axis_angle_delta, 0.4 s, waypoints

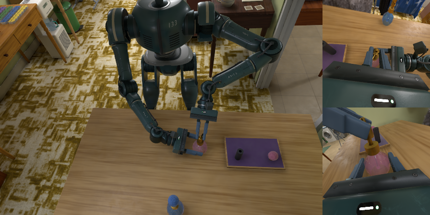R 554 182 41, 16 97 -21, 99 -16 0, 66. L 549 179 121, 80 -15 -58, -19 -98 0, 18. Base. Camera 1007 135 956, -59 -13 -80, -7 99 -11

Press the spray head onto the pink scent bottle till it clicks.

right position: 0.0 0.0 0.0; rotation: 0.90 -0.35 0.25 0.2; gripper: 5.6
left position: 0.0 0.1 -2.6; rotation: 0.11 0.99 0.01 1.9; gripper: 0.0
base: 0.0 0.0 0.0
